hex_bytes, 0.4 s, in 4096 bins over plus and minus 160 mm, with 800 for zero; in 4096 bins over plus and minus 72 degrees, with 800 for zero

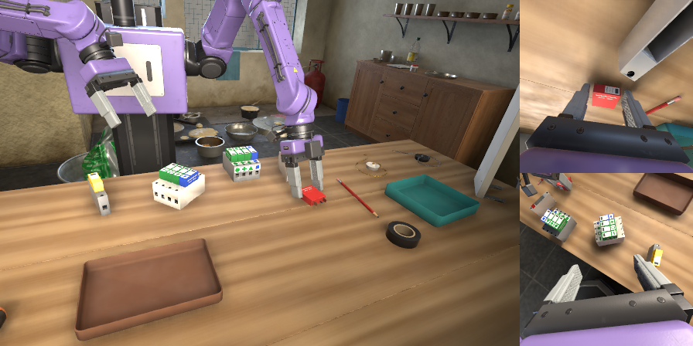R -269 222 648, 52 82 -25, -43 0 -90, 94. L 140 363 610, 22 93 -31, 81 0 58, 58. Camera 382, 3 47 88, 100 -7 0

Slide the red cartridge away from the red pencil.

8008008008008008000007A68475F67FC82B80261C
